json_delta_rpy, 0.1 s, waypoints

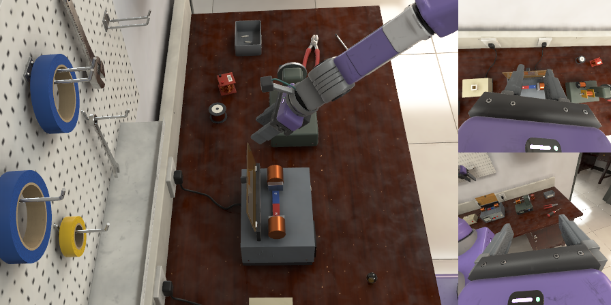R 405 -97 481, 20 92 -33, 98 -20 2, 94. L 27 703 413, 12 63 -77, 98 -21 -3, 42. Camera -809 678 1408, 61 8 -79, 2 -100 -8

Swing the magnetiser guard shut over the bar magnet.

{"right": {"position": {"x": 0.0, "y": 0.2, "z": 0.0}}, "left": {"position": {"x": -3.6, "y": 13.9, "z": -52.1}, "rotation": {"roll": -7.4, "pitch": 0.5, "yaw": 6.0}}}
